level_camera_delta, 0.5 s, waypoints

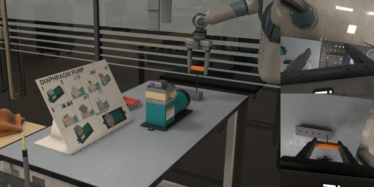R 297 489 1965, 0 100 0, 83 0 -56, 79. L 46 107 905, 0 100 0, -25 0 -97, 128. Base. Camera 640, 0 30 96, 100 0 0

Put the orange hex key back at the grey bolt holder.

R500512500500500500490 L500500500 B500500500
